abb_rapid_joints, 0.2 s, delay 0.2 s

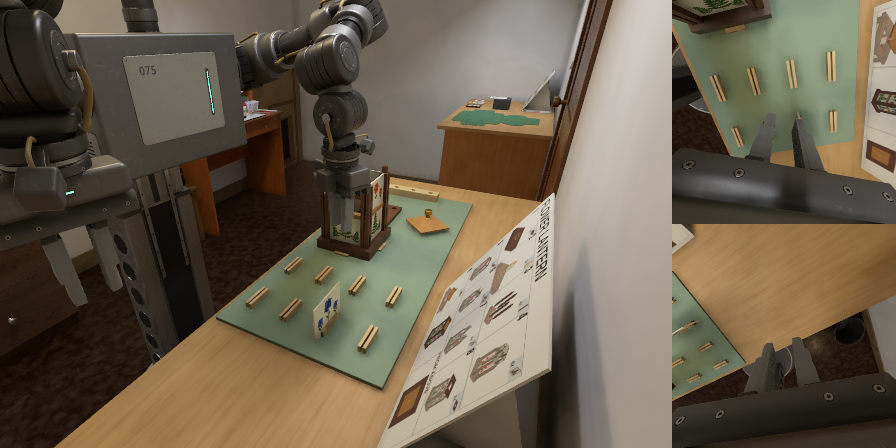R joints 131 47 -127 107 -78 24 -27, 490 -390 1086, 0 0 -100, -18 -98 0, 22. L joints 109 1 -113 89 -67 19 69, 523 28 983, 0 0 -100, 95 -32 0, 22. Torso joints 745. Base. Camera 866 -509 1312, -49 74 -46, 84 55 -1
T_ROB_R: MoveAbsJ [131.4,47.4,-127.5,106.6,-77.6,24.0,-26.9], vmax, fine, tool0;
T_ROB_R: g_MoveTo 22.2;
T_ROB_L: MoveAbsJ [108.7,1.1,-113.4,89.2,-67.4,19.1,69.3], vmax, fine, tool0;
T_ROB_L: g_MoveTo 22.2;
Set_torso [745.0];
Set_base [0.0,0.0,0.0];

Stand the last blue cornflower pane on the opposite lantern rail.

T_ROB_R: MoveAbsJ [131.4,47.5,-127.5,106.6,-77.6,24.0,-26.9], vmax, fine, tool0;
T_ROB_L: MoveAbsJ [100.8,-11.7,-114.8,67.4,-68.8,20.0,79.7], vmax, fine, tool0;
